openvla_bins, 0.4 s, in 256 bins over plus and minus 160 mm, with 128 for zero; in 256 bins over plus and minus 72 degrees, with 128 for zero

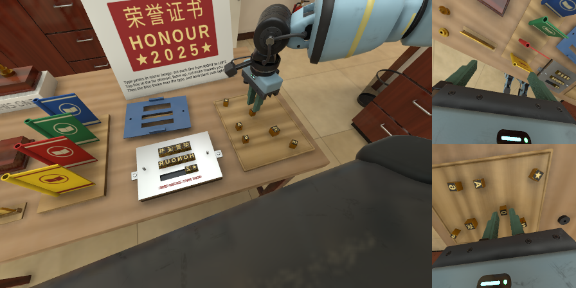R 117 -124 517, 1 52 85, -43 -77 47, 23. L -437 13 220, 0 53 85, 85 -45 28, 110. Base. Head -20 58. Camera 427, 0 -53 -85

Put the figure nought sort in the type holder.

128 132 134 128 128 129 54 128 128 128 128 128 128 255 128 128 128 128 128
